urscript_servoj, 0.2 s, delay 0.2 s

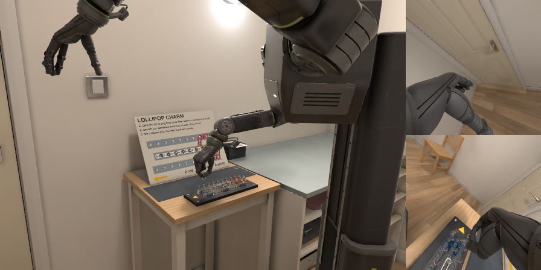R joints -37 43 4 123 53 -48 -28, 304 -274 81, 0 0 -100, 77 64 0, 0, tips 14 35 91, 16 43 93, 5 37 53, -8 36 47, -18 35 43. L joints 124 28 -112 98 83 -67 72, 569 71 460, 0 0 -100, -100 0 0, 81, tips 13 10 103, 18 -89 104, 3 -89 105, -11 -90 102, -24 -88 86. Torso joints 858. Base. Camera 238 682 466, 7 -97 -23, -100 -8 1
servoj([-0.6415, 0.7524, 0.0780, 2.1494, 0.9239, -0.8308, -0.4806]) # right
rq_move(255) # right
set_thumb([0.014, 0.035, 0.091]) # right
set_index([0.016, 0.043, 0.093]) # right
set_middle([0.005, 0.037, 0.053]) # right
set_ring([-0.008, 0.036, 0.047]) # right
set_little([-0.018, 0.035, 0.043]) # right
servoj([2.1559, 0.4849, -1.9565, 1.7135, 1.4506, -1.1713, 1.2631]) # left
rq_move(0) # left
set_thumb([0.013, 0.010, 0.103]) # left
set_index([0.018, -0.089, 0.104]) # left
set_middle([0.003, -0.089, 0.105]) # left
set_ring([-0.011, -0.090, 0.102]) # left
set_little([-0.024, -0.088, 0.086]) # left
set_torso([0.858])
set_base([0.000, 0.000, 0.0000])

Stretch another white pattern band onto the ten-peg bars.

servoj([-0.6170, 0.7484, 0.0642, 2.1469, 0.9141, -0.8418, -0.4687]) # right
set_thumb([0.016, 0.042, 0.087]) # right
set_index([0.018, 0.036, 0.088]) # right
set_ring([-0.008, 0.036, 0.048]) # right
set_base([0.000, 0.000, 0.0001])
